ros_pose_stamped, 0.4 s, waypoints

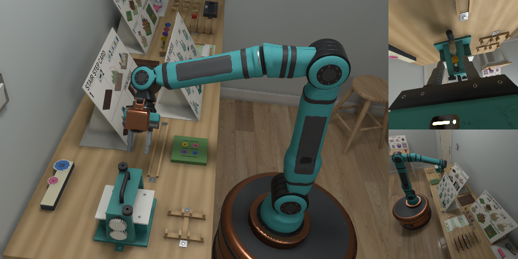R 646 -88 931, 27 64 -72, -93 38 0, 45. Camera 801 752 1783, -28 -69 -66, -95 30 9
pose: {position: {x: 0.6458, y: -0.0882, z: 0.9309}, orientation: {x: -0.518, y: 0.769, z: 0.207, w: 0.312}}
gripper: {position: 0.0448}

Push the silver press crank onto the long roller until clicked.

pose: {position: {x: 0.6361, y: -0.1125, z: 0.9887}, orientation: {x: -0.518, y: 0.769, z: 0.208, w: 0.312}}
gripper: {position: 0.1099}
